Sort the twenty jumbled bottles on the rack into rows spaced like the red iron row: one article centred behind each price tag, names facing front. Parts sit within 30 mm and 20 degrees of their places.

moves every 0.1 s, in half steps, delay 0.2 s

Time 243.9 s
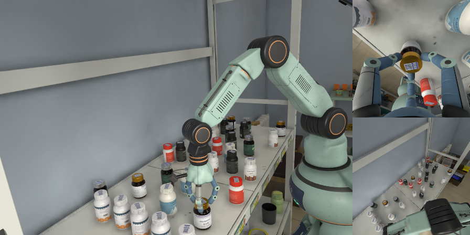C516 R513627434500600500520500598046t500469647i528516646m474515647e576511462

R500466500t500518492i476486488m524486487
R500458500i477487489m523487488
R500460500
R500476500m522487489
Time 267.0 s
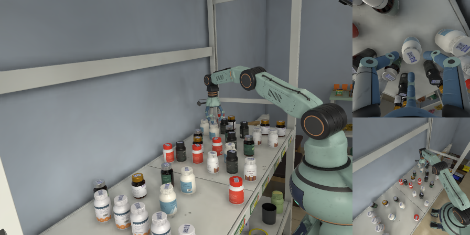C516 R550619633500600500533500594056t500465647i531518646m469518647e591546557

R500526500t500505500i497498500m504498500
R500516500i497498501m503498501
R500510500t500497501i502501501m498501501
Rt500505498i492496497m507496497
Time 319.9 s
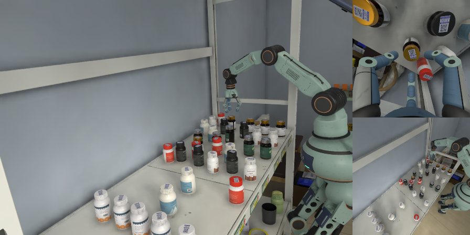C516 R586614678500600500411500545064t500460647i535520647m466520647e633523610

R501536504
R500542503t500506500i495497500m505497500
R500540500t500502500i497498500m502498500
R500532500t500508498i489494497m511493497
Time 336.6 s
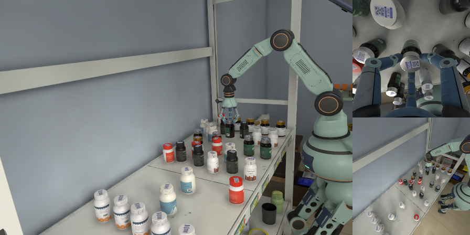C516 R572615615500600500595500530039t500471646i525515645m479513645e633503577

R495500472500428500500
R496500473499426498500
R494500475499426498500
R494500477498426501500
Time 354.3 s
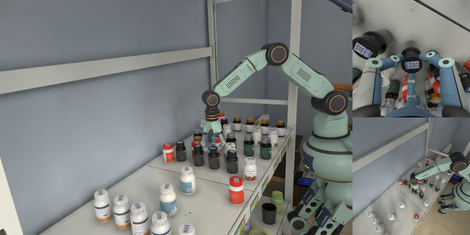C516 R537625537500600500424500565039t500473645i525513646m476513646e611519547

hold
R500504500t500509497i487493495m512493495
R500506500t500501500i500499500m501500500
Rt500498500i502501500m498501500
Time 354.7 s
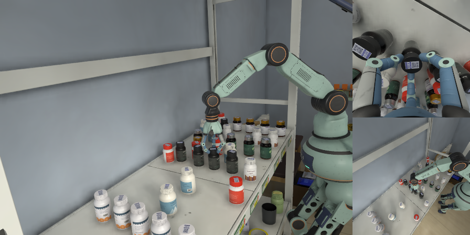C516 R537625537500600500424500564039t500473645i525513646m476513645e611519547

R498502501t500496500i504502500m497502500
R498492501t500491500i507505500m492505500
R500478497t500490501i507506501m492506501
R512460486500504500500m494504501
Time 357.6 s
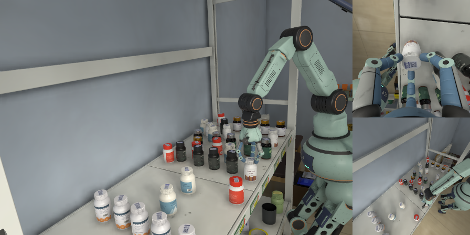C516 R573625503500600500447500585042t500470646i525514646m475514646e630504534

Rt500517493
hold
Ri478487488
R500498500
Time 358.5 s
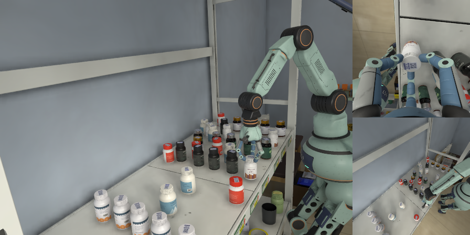C516 R573619503500600500447500585037t500473645i523513645m478512645e633502535

hold
R500500500
hold
R500496500
R501482504500498500500
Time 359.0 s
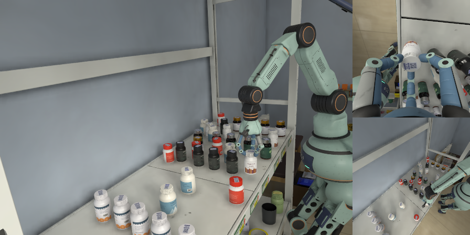C516 R573616504500600500447500585037t500473645i523513645m478512645e634501536

R502462513500494500500
R505446535500488500500
R510438562499484498500
R513442591499478498500m523490489
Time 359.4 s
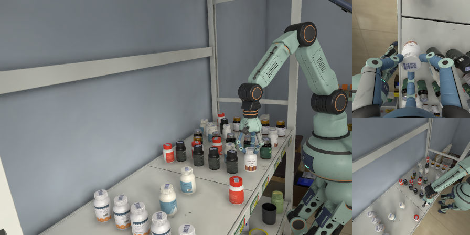C516 R574611506500600500444500583037t500473645i523513645m478512645e639498539

R516452612500472500500
R518464622500468500500
R520474625502466499500
R520482628502464499500
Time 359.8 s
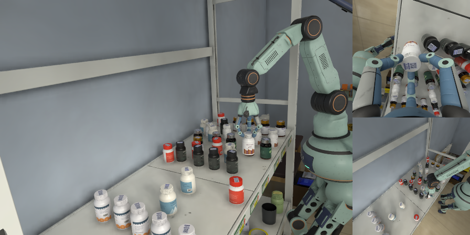C516 R576599527500600499430501571037t500473645i523513646m478513645e649492549

R519488627502462499500
R520494628503462500500
R519498627503462500500
R518500629502462499500
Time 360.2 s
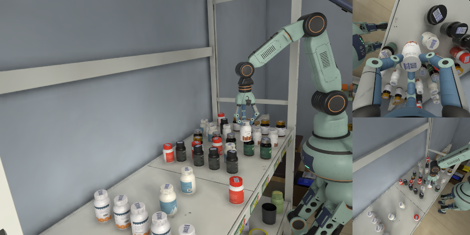C516 R580595555500600499413501549037t500473645i523513646m478513645e656490555

R518504629502462499500
R518512629503462500500
R518524625503464500500
R517542618502466499500
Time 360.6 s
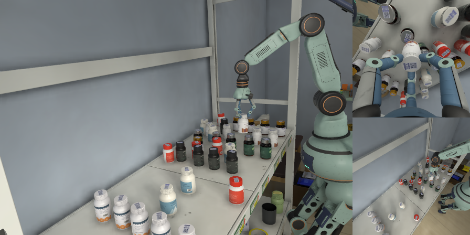C516 R584596583500600499403500522037t500473645i523513646m478513645e655491560

R516560609502470499500
R511576588503474500500
R508584560503478500500
R505578535503484500500
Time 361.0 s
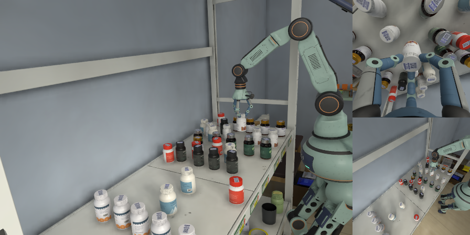C516 R587608610500600499400500496037t500473645i523513646m478513645e645495570

R502566516503490500500
R501550504502494499500
R501534502
R500520500
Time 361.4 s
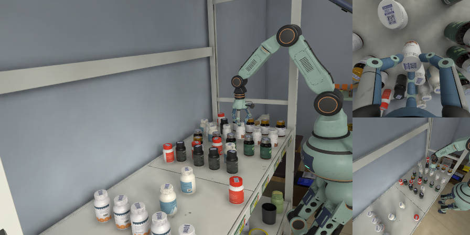C516 R588622614500600500401500487037t500473645i523513646m478513645e638501577

R500512500i477488488
R500506500
hold
hold
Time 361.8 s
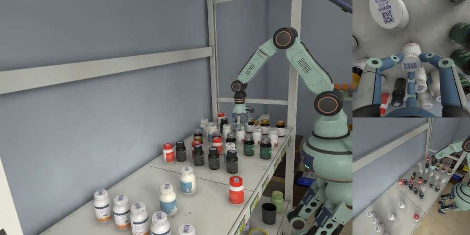C516 R587625615500600500401500487037t500473645i523513645m478513645e636502578

Rt500508497i488494495m512495495
R500500500t500499500i499500500m501500500
Rt500498500i502501500m498501500
R500498500t500496500i503502500m496502500
R500490500t500491500i507504500m491505500
R497478500t500491501i508505501m491505501
R485464493500502500500t500494501i505503501
R465458486500506500500t500496501i504503501m495502501
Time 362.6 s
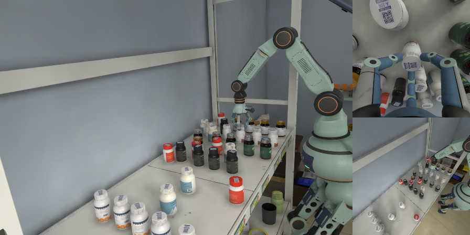C516 R587624615500600500401500487051t500466646i529516646m472516646e638501577

R433464474500510500500
R406478464500514500500i502501500m498501500
R391488457500520500500
R392494454500522500500
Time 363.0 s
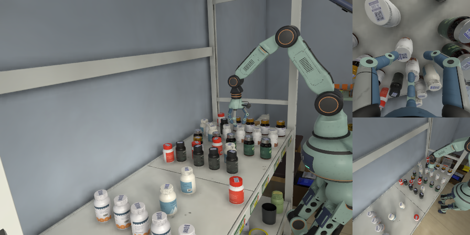C516 R577616610500600500400500492062t500461647i534520647m466519647e634502574

R393496456500522503500
R394498458500522503500
R394500458498522501500
R394502458500520500500
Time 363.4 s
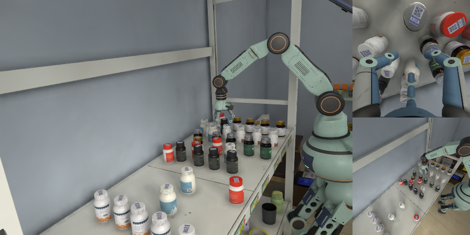C516 R550614598501600500401501511064t500461647i535520647m465520647e621511572

R402502462501518502500
R414502465500514503500
R433500471500510503500
R452500480500506503500
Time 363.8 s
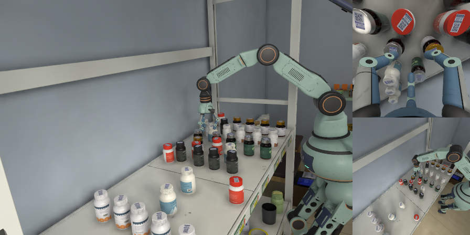C516 R531614590501600500403501524064t500461647i535520647m465520647e608524570

R470500489
R484500494500502500500
hold
hold
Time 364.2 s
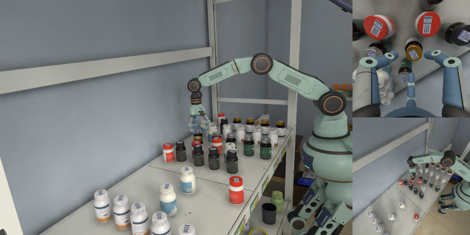C516 R522614586500600500404500528064t500461647i535520647m465520647e603531569

hold
R497512500
R493524500
R496536501
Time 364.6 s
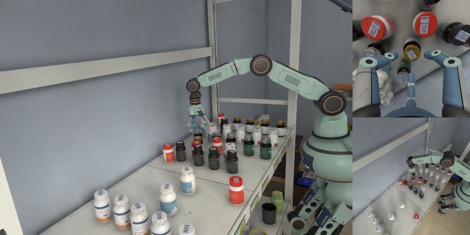C516 R521614586500600500404500528064t500461647i535520647m465520647e603531569

R498540501t500506500i494497500m505497500
R500538500t500502499i497499499m502499499
R500530500t500509498i489494497m511494497
R500520500t500505500i495497500m504498500
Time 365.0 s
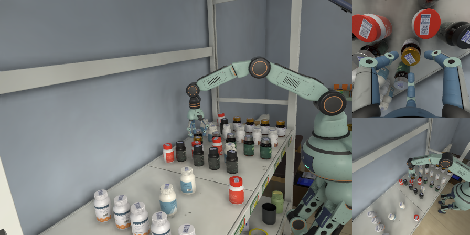C516 R520622586501600500404501528059t500463647i532519647m467519647e601535569

R500512500t500503501
R500506500t500498501i501501501m502499502
Ri502501500
Rt500504499i496498499m503498499
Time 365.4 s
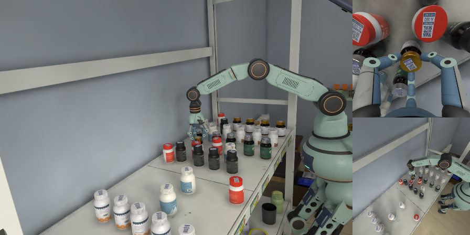C516 R520626586501600500404501528048t500468647i527516647m472516646e600536569

R500498500t500512496i486492495m512493495
R500484500t500519493i477487490m520489490
R500466500t500520493i476486488m522487489
R500458500
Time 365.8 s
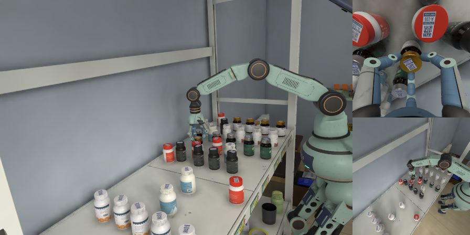C516 R520626586501600500404501528043t500470646i525515646m475514646e601536569

R500460500t500518493
R500476500i477485488
Rm522488489
hold
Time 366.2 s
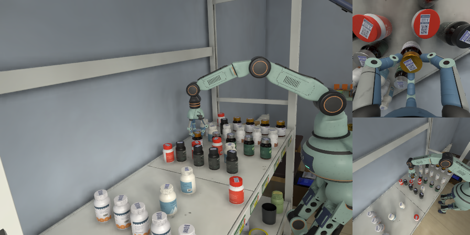C516 R520618586500600500404500528042t500471646i524515646m475514645e602533569

hold
R500480500
R502458503500498500500
R505432511500494500500
R509416520500492500500
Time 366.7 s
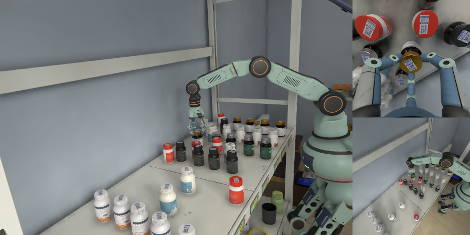C516 R520615586500600500404500528042t500471646i525515646m475514645e603531569

R521408539500492500500m522489490
R534408564500490500500
R544432586500488500500
R553462602500488500500
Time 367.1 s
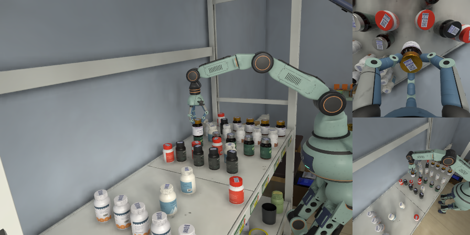C516 R524594595500600500402500521042t500471646i525515646m476514645e608525572

R556486607499488498500
R559496610500486500500
R559500610502486499500
R557500611502486499500
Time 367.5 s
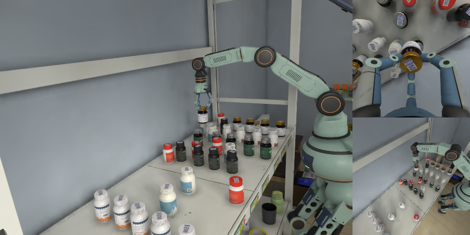C516 R535589616500600499401500512042t500471646i525515646m476514645e615521582

R557500611500486500500
R557502611500486500500
R557504611502486499500
R559512610502486499500
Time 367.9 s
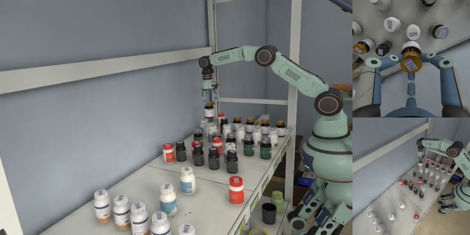C516 R547589641500600499400500501042t500471646i525515646m476514645e619523594

R555528605500486500500
R553544602500486500500
R548568591502488499500
R539584575503488500500
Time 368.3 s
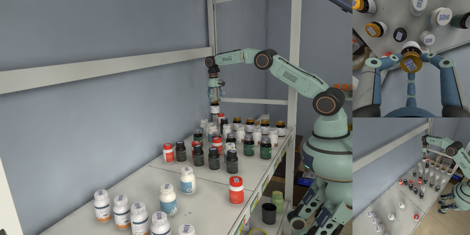C516 R560595668500600499401500489042t500471646i525515646m476514645e622532607

R527592555503490500500
R517588534502494499500
R510578517500494500500
R505564507
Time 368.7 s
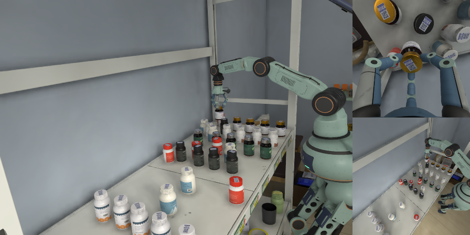C516 R567614681500600500402500482042t500471646i525515646m476514645e623542616

R501548502
R500532500
R499518498
R499510498m521490490
